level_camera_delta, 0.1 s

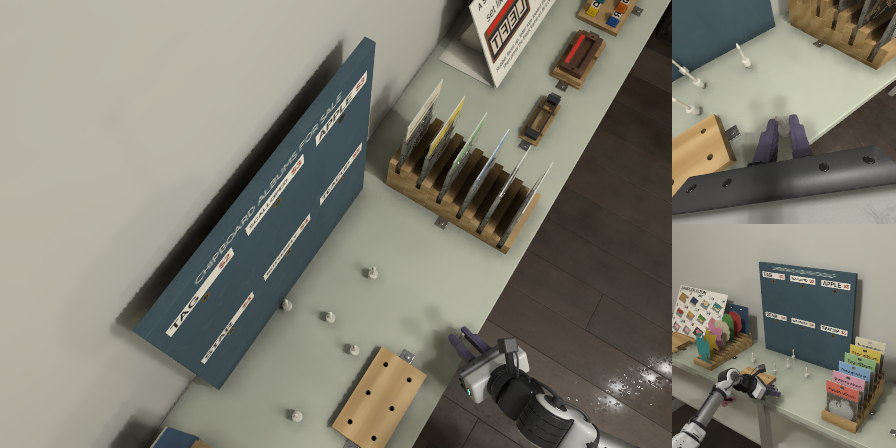R 224 1119 225, -40 60 69, 86 -1 51, 17. Base. Camera 1162, 0 93 37, 100 0 0

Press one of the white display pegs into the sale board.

R500476500500500500483
